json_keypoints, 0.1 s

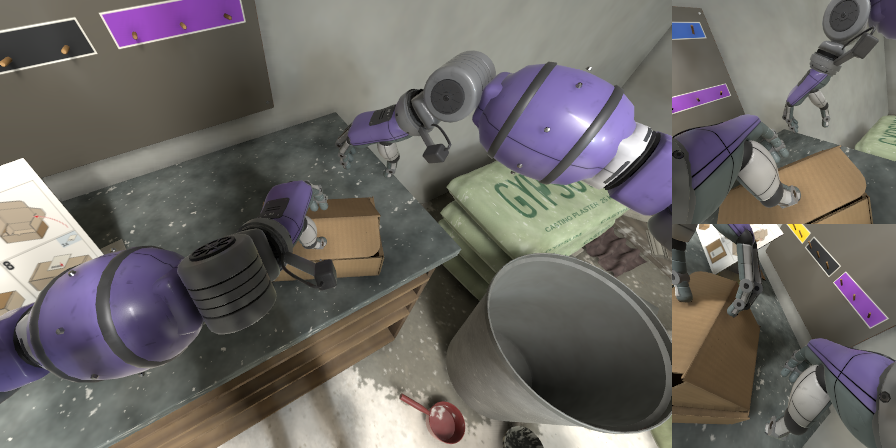R 563 -73 159, 18 -5 -98, 37 93 3, 62, tips 15 8 125, 21 85 125, 4 86 125, -13 86 122. L 428 16 170, 33 -33 -88, -94 -3 -34, 43, tips 15 -18 125, 21 -76 126, 4 -76 126, -13 -77 122. Base. Head -2 54. Camera 145 -2 558, 58 -2 -81, -3 -100 0
{"right": {"points": [541.3, -67.7, 276.5, 548.1, -111.4, 157.6, 578.9, -35.2, 159.8], "thumb": [14.9, 8.4, 124.6], "index": [21.2, 85.4, 125.4], "middle": [3.6, 85.6, 125.2], "ring": [-12.7, 86.1, 121.6]}, "left": {"points": [388.7, 55.4, 276.5, 398.4, 14.8, 159.6, 458.0, 16.4, 181.2], "thumb": [15.1, -17.6, 124.8], "index": [20.9, -75.7, 125.7], "middle": [4.0, -76.3, 125.5], "ring": [-12.5, -76.8, 121.6]}, "base": [0.0, 0.0, 0.000], "head": [-0.029, 0.947]}

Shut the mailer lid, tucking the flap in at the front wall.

{"right": {"points": [547.5, -55.2, 270.8, 565.4, -100.8, 153.3, 583.8, -17.5, 154.7], "thumb": [14.8, 6.6, 124.6], "index": [21.2, 86.6, 125.4], "middle": [3.7, 86.8, 125.2], "ring": [-12.7, 87.3, 121.6]}, "left": {"points": [388.9, 55.4, 276.1, 399.0, 14.6, 159.3, 458.1, 16.3, 180.8], "thumb": [15.3, -18.4, 125.0], "index": [20.9, -75.8, 125.7], "middle": [4.0, -75.7, 125.4], "ring": [-12.4, -76.4, 121.6]}, "base": [0.0, -0.1, 0.000]}
